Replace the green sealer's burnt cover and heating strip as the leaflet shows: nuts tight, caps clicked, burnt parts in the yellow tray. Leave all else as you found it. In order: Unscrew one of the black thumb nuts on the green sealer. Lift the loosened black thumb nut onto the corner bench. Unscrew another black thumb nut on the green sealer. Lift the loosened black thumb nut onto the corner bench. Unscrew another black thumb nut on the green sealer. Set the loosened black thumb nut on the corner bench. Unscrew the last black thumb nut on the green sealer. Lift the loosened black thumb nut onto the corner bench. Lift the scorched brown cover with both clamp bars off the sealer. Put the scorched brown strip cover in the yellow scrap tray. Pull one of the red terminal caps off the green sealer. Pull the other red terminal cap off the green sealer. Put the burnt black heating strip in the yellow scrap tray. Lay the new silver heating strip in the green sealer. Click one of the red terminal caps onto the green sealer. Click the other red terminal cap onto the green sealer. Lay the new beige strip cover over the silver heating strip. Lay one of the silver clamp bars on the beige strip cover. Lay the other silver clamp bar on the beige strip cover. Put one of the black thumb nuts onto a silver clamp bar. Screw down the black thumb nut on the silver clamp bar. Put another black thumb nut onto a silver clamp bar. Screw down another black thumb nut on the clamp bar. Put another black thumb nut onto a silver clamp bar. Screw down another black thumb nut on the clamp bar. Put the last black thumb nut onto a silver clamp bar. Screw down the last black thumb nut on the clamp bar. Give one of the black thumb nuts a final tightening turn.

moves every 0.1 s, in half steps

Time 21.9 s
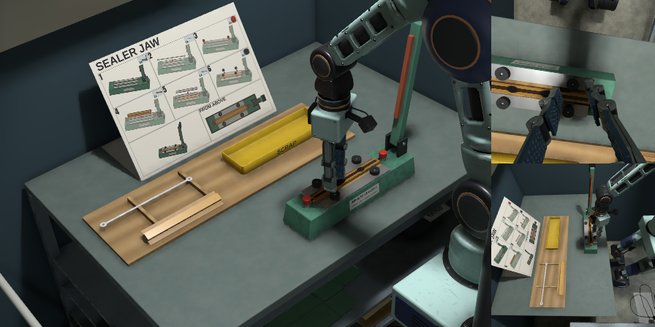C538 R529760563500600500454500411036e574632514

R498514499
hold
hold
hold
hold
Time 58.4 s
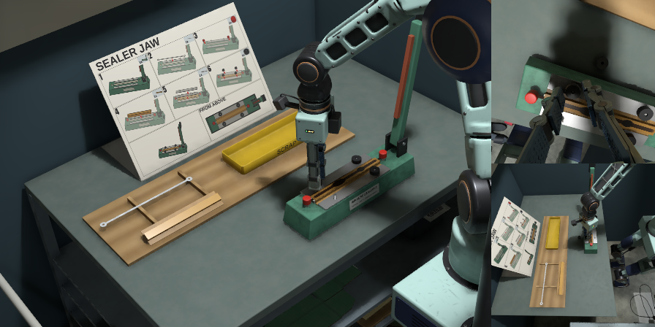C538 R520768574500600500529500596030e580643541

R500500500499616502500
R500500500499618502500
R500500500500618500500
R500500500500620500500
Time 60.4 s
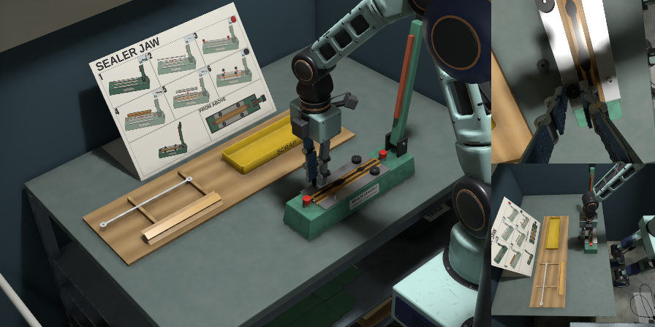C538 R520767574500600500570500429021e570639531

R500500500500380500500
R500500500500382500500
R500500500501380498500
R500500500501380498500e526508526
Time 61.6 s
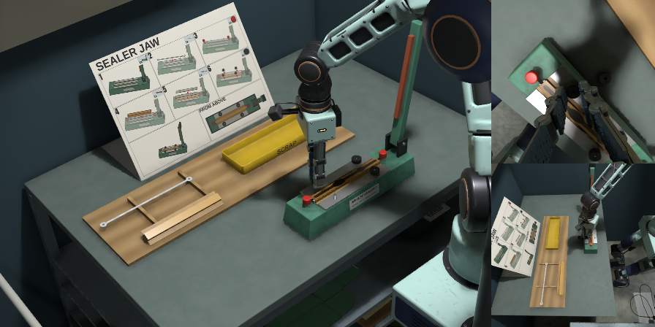C538 R520767574500600500468500595021e586646547

R500500500500380500500
R500500500500382500500e534532538
R500502500500380500500
R501502498498382499500
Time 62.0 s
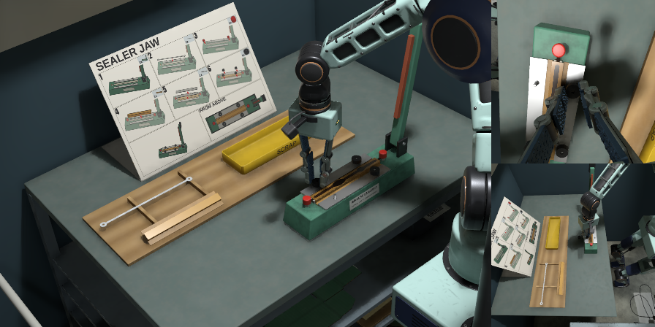C538 R520767574500600500410500544021e593652554

R501502498498390499500
R501502498500432500500
R501502498500476500500
Re504508506
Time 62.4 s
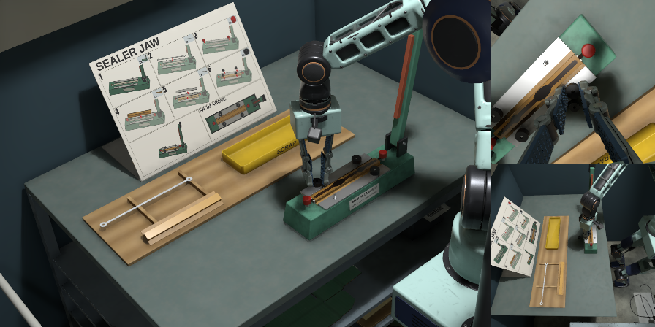C538 R520767574500600500402500481021e597657559

hold
hold
R501502498498552499510
R501502498498600499509
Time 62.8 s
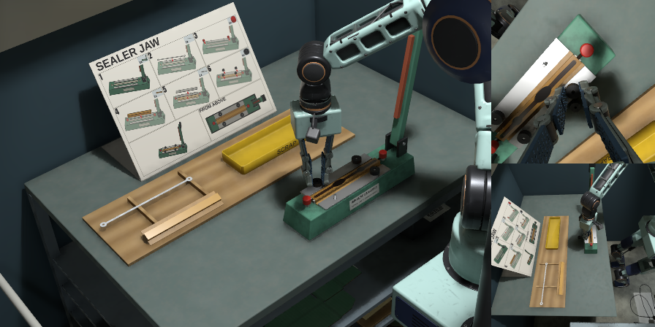C538 R520767574500600500400500496024e596656558

R499498502500618500500
R499498502502620501500e469466464
R500498500500620500500
R500500500500618500500
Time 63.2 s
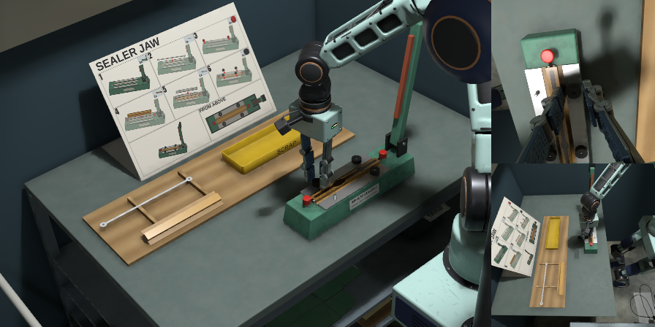C538 R520767574500600500434500575030e589649550

R499498502500618500500
R498498499500620500500
R500500500500618500500e473482472
R500500500502618501500
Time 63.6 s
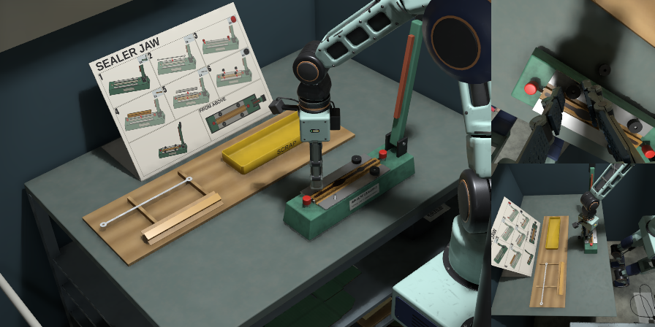C538 R520767574500600500506500600030e582644543

R500500500500620500500
R499500497499618502500
R500500500500618500500e479490478
R500498500500618500500
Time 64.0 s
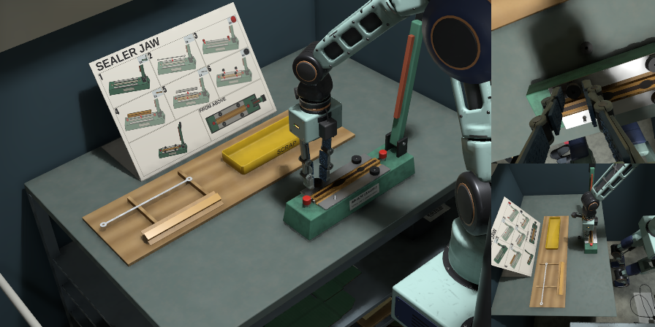C538 R520767574500600500588500548030e576641537

R500500500500618500500
R500500500500618500500
R500500500500620500500
R500500500502618501500
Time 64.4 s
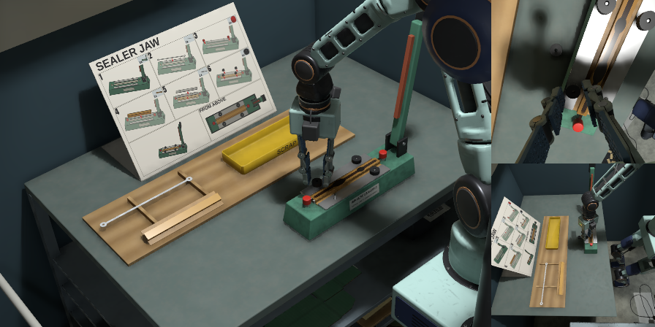C538 R520767574500600500592500461030e571639533

R500500500502618501500e485496483
R500498500500618500500
R502500501499618502500
R500500500500618500500
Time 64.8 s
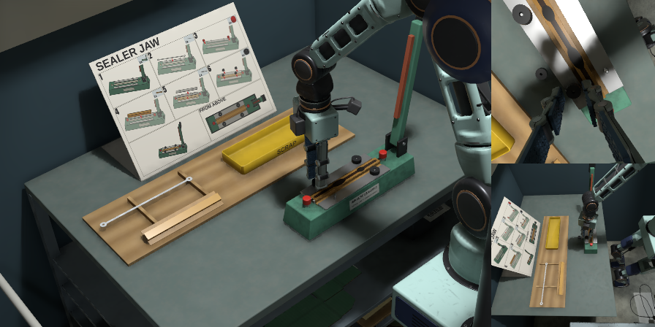C538 R520767574500600500538500407030e567639529

R501500498500618500500
R498500499500604500482
R500500500500520500500
R500500500500430500500
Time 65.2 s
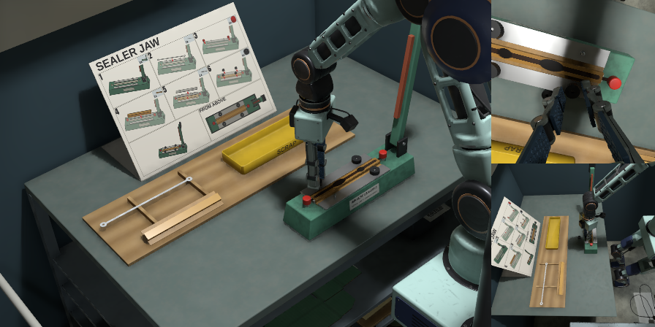C538 R520767574500600500470500405023e564638526

R502500501500390500500e522500520
R500500500500380500500
R500500500500378500500
R500500500500382500500
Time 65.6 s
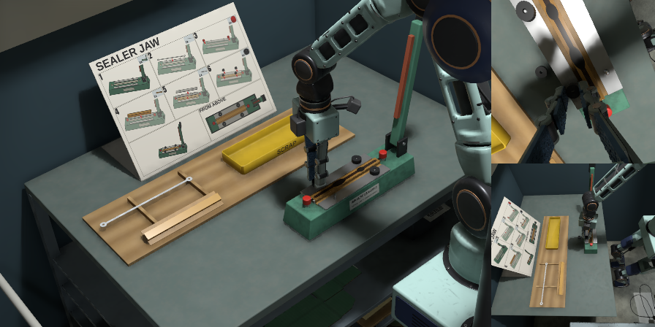C538 R520767574500600500543500410019e568639530

R500500500500380500500
R500500500501382498500e524506521
R500500500501382498500
R500500500500382500500
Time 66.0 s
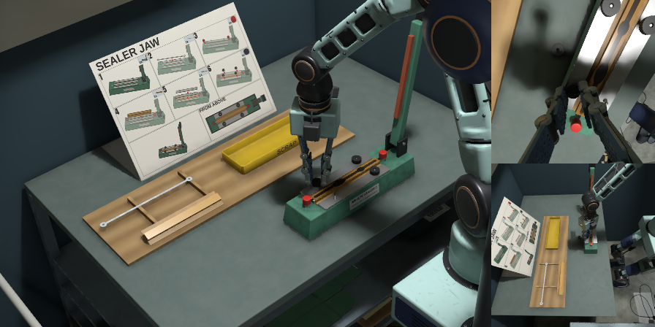C538 R520767574500600500599500488019e573640534

R500500500500382500500
R500500500500382500500
R500500500501382498500e525510528
R500500500501380498500
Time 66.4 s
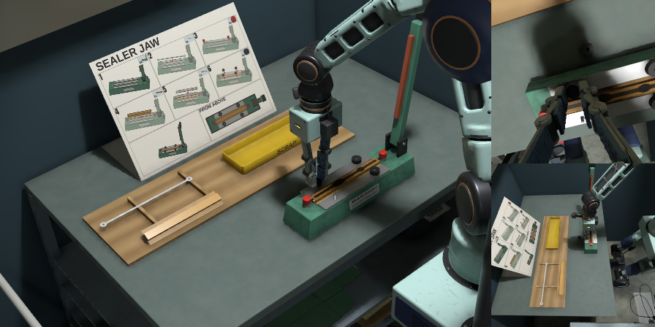C538 R520767574500600500579500562019e578641539

R500500500500382500500
R500500500500382500500
R500500500501380498500
R500500500501380498500e532524537
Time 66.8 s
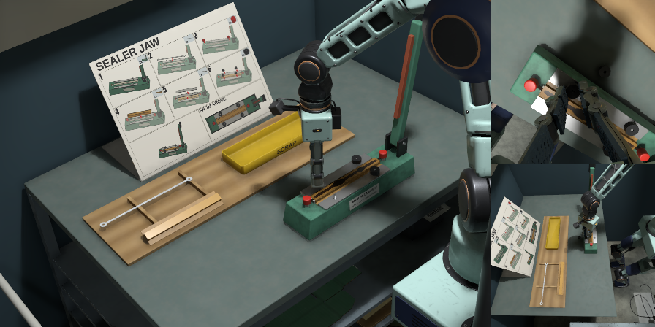C538 R520767574500600500489500599019e584644544

R500500500500384500500
R500500500498380499500
R500502500500382500500
R500502500500382500500
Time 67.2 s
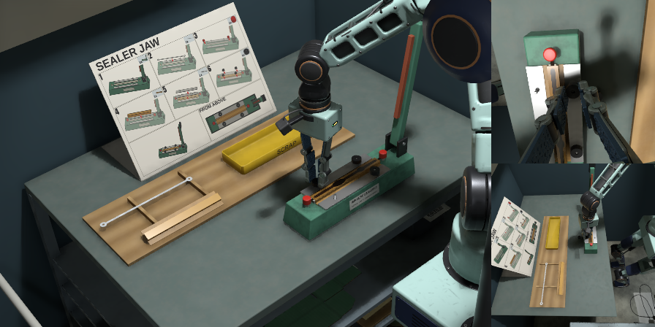C538 R520767574500600500415500553019e591650552

R501500498500384500500e532538537
R500500500500392500500
R500502500500430500500
hold
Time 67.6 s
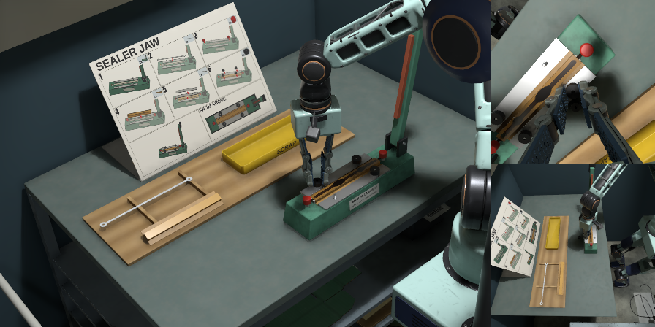C538 R520767574500600500401500483019e597657559

hold
R500500500500500500500
hold
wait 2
R500496500
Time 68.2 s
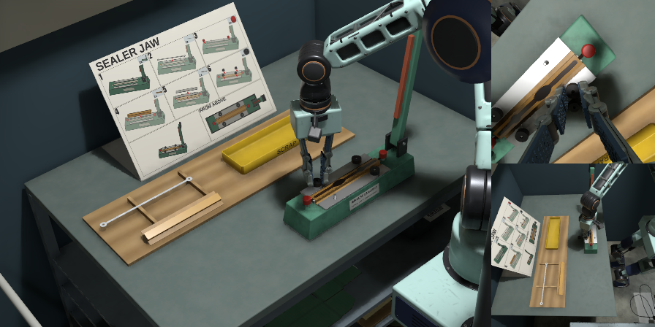C538 R520767574500600500402500482019e597657559

R500490500
R500488500
R500488500
R500492500
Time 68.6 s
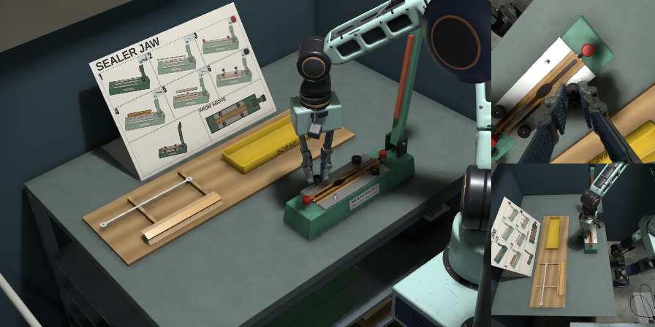C538 R520764574500600500402500482019e598656558

hold
hold
R498500499500504500500
R497498503500526500500
R493496506500554500500
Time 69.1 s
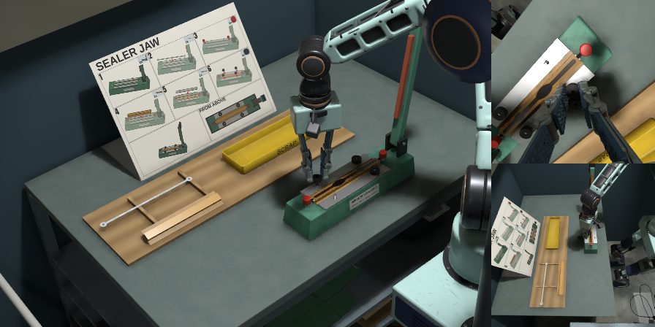C538 R520764574500600500401500489019e597655557

R488492508500582500500
R485490509500600500500e469476476
R485490509500608500500e467476476
R487492510500608500500e466476473
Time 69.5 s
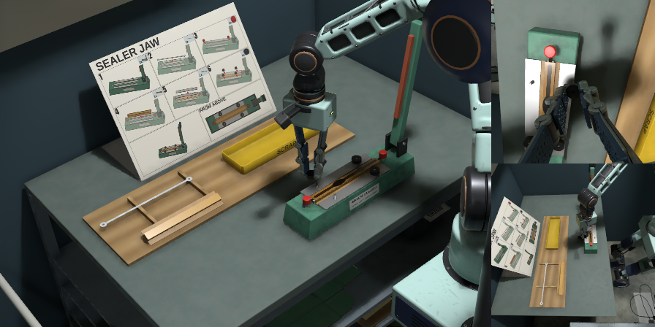C538 R517762576500600500417500556019e590650552

R487492510500610500500e466478473
R485490511502610501500e466482473
R485490511502608501500
R485492509500608500500
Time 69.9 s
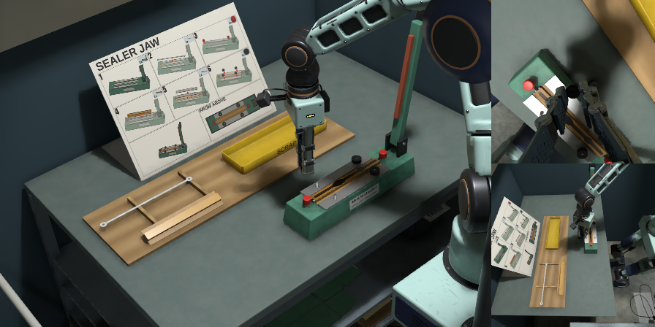C538 R514760579500600500486500599019e583646546

R487492510500608500500
R487494512502610501500
R485508509502610501500
R485528509500604500500e468508504
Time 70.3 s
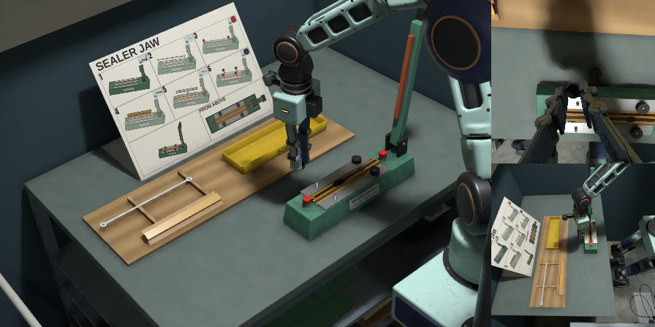C538 R511760581501600501563499578019e575644542

R488562508499588502500
R493588508501568503500
R497584503502538501500
R498562499502514501500
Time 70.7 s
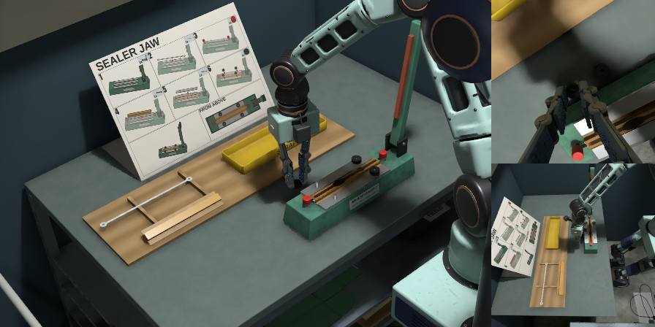C538 R509776582501600500593499537019e567650548

R500542500
R500526500
R500512500
R500506500500500500516
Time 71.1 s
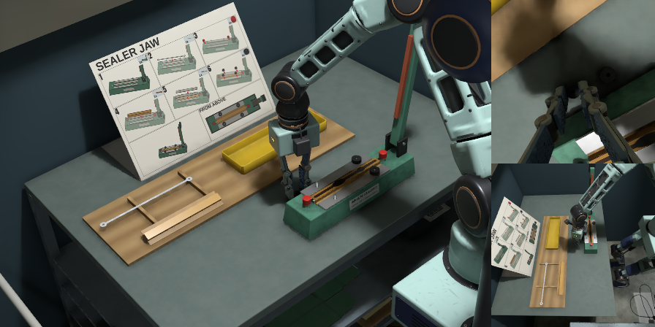C538 R509782582500600500593500536019e565652550

hold
hold
hold
hold
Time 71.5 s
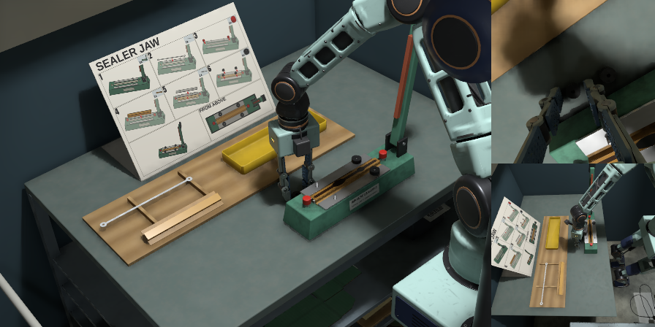C538 R509783582500600500593500536036e565653550

hold
R500488500
R500472500
R500448500
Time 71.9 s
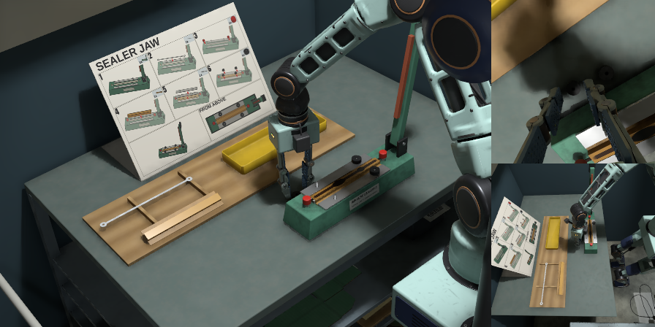C538 R509778582500600500593500536036e566651549

R503426499498502499500
R509404499498514499500
R517400500500532500500e532460453
R530432499500564500500
